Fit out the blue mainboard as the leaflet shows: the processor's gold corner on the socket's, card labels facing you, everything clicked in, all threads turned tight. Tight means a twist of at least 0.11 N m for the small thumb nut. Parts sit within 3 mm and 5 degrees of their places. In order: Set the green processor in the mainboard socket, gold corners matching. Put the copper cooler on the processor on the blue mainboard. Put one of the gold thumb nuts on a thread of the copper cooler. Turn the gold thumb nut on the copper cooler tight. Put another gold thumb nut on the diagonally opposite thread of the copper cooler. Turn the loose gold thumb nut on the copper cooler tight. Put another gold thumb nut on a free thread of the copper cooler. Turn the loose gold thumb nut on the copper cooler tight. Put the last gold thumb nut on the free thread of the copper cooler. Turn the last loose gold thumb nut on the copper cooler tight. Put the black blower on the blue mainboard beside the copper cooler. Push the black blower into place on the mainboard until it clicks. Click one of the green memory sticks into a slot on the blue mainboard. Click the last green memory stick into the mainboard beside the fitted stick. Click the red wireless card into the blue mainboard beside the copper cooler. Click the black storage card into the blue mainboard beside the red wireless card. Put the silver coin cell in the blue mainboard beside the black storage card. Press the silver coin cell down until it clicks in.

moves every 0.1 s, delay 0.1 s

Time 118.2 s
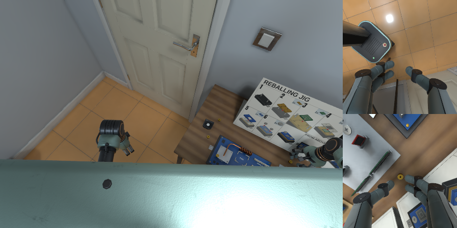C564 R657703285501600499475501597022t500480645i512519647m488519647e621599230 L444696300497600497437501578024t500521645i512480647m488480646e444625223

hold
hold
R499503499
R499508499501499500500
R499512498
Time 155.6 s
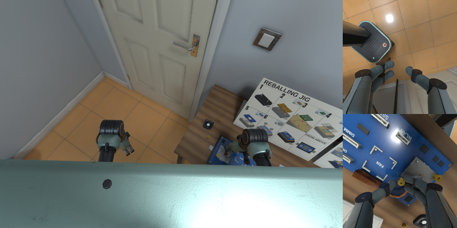C564 R580705297500600500403500474017t500483645i512516647m488517646e579623220 L445696300497600497437501578024t500521645i512480647m488480646e445625223

R497501501500441500500
R498501499500453500500
R499500499500475500500
hold
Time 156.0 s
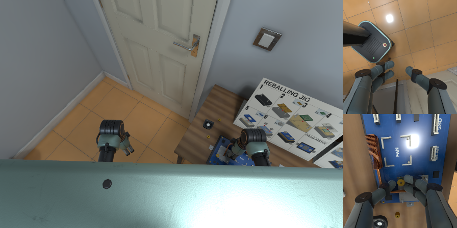C564 R579705297500600500451500413017t500483645i512516647m488517646e577623221 L445696300497600497437501578024t500521645i512480647m488480646e445625223

R500499499500499500500i500501500
hold
hold
Rt500504500i500495500m500496500
Ri500495500
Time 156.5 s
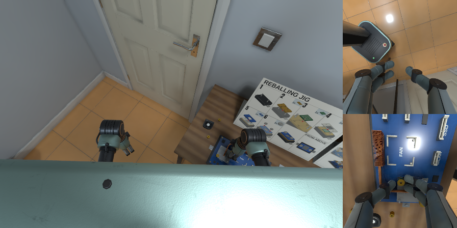C564 R579705297500600500457500410017t500483645i512517647m488517646e577623221 L445696300497600497437501578024t500521645i512480647m488480646e445625223

Rt500504500i500495500m500496500
Rt500504500i500500499m500496500
Rt500499500m500496500
Rm500496500
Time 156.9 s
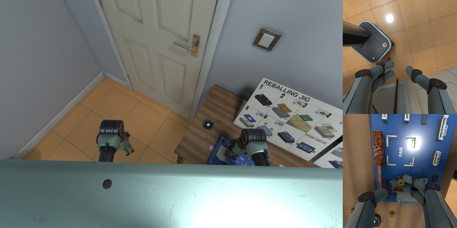C564 R579705297500600500456500410009t500487645i512514647m488512646e577623221 L445696300497600497437501578024t500521645i512480647m488480646e445625223

Rm500496500
Ri500501500m500496500
Rm500495500
Rt500503499i500499500m500499499
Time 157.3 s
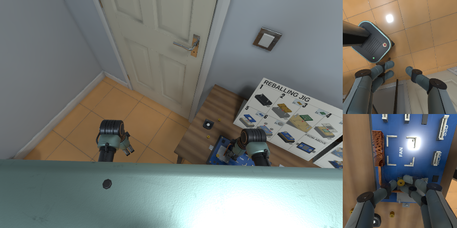C564 R579705297500600500456500410009t500485645i512515646m488507647e577623221 L445696300497600497437501578024t500521645i512480647m488480646e445625223

Rt500509497i500493498m500495497
Rt500515494i500488496m500490495
Rt500511496i500491497m500493497
Rt500505498i500495498m500501500
R499499498500511500500t500506498i500493498m500501501
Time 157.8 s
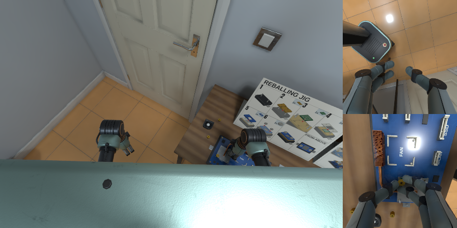C564 R579705297500600500456500410000t500489644i512514646m488500643e577623221 L445696300497600497437501578024t500521645i512480647m488480646e445625223

R500499498500533500500t500504498i500494498m500502501
R500499499500550500500t500505498
R500500499500558500500t500507497i500493498m500498499
R500499499500558500500t500509496m500497499
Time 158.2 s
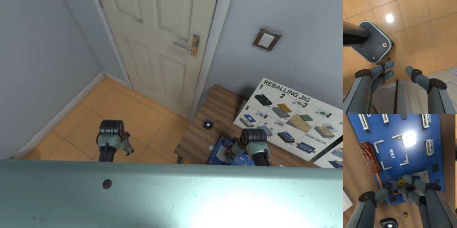C564 R579705297500600500423500436002t500488645i512513646m488501644e578623221 L445696300497600497437501578024t500521645i512480647m488480646e445625223

R500499499500559500500t500511495i500491497m500496498
R500499499500559500500t500513494i500490496m500496498
R500499500501557500500t500514493i500489496m500496498
R499499500501558500500
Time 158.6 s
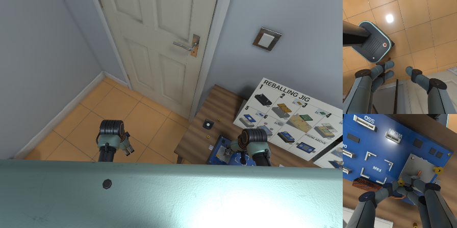C564 R580705297500600500401500516000t500489644i512513646m488499643e578623221 L445696300497600497437501578024t500521645i512480647m488480646e445625223

R499499500500558500500t500515493i500488495
R499499501500558500500
R499499501501559500500
R499499501501558500500
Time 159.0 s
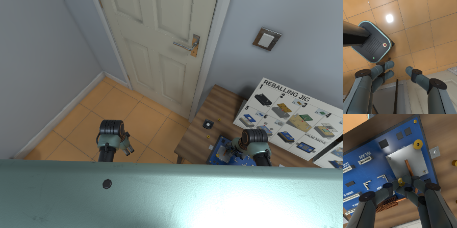C564 R580706296500600499448501586000t500490644i512512646m488498642e578623221 L445696300497600497437501578024t500521645i512480647m488480646e445625224

R500499501500557500500
R500499502500559499500
R500499502501558499500
R501499502501558499500i500488495m500499500
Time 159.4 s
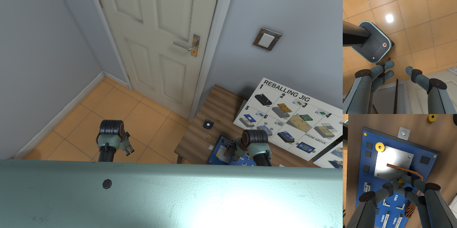C564 R580706295500600499532501595000t500490644i512512646m488497642e579623221 L445696300497600497437501578024t500521645i512480647m488480646e445625224

R501499501501559500500
R501499501500559500500
R502499501500557499500
R502499500500558499500
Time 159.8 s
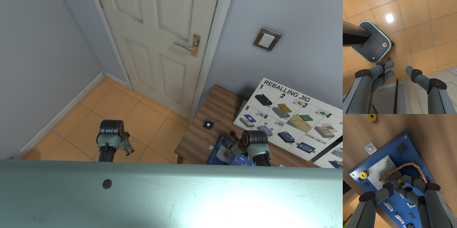C564 R579705295499600499592501538000t500490644i512512646m488498643e579623220 L445696300497600497437501578024t500521645i512480647m488480646e445625223

R501499500500559499500
R501499500500559499500m500496498
R501499502501558499500
R502500500500558500500
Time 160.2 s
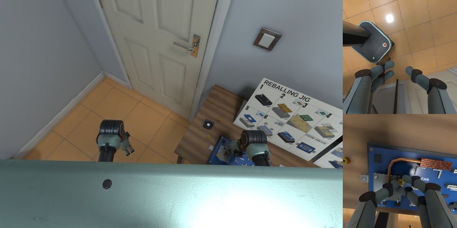C564 R579705296499600500589500455000t500489645i512513646m488498643e578623220 L445696300497600497437501578024t500521645i512480647m488480646e445625223

R501500498500559500500
R500499497500548500500
R500500496500524500500
R499500496499507500500
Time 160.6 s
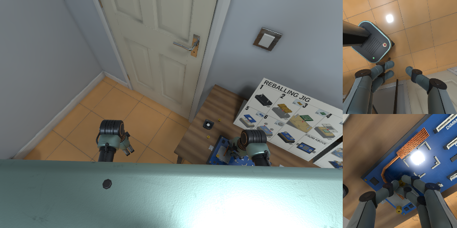C564 R579705296500600501529501404000t500490644i512511645m488495641e577623219 L445697299497600497437501578024t500521645i512480647m488480646e445625223

hold
hold
R499499495t500508497i500494498
R499498495t500501500i500499500m500499500
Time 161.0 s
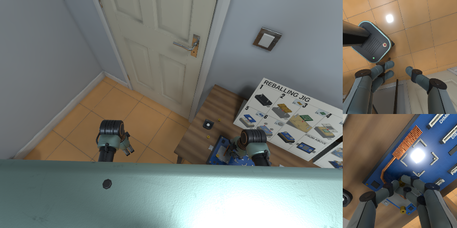C564 R579705296500600501523501403000t500490644i512511645m488495641e577623220 L445696299497600497437501578024t500521645i512480647m488480646e445625223

R499496495t500499500i500501500m500502500
R499494496500498500500t500498499i500503500m500503500
R499494498500489500500t500498499i500504500m500505501
R500494499500477500500t500495499i500507500m500512502
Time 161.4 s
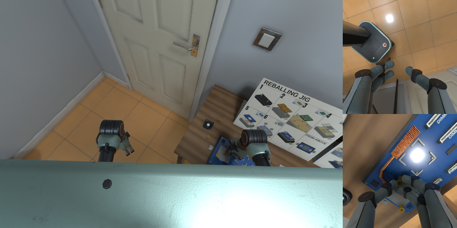C564 R579704296500600500524500403001t500486645i512512646m488496641e578623219 L445696300497600497437501578024t500521645i512480647m488480646e445625223

R501496500500463500500i500504501m500517504
R501499499500452500500t500497501m500516504
R501501499500448500500t500499501m500511503
R501501499500446500500t500499501m500506502
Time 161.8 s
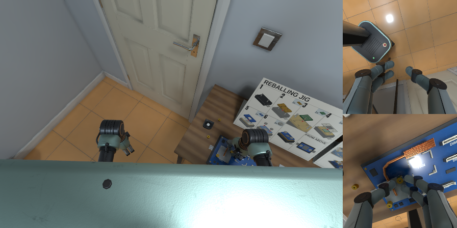C564 R579703296499600500568500426015t500482645i512518646m488511645e578623219 L445696300497600497437501578024t500521645i512480647m488480646e445625223

R501500499500447500500m500503501
R501501499500447500500m500502501
R500502499500450500500
R500502499501456500500
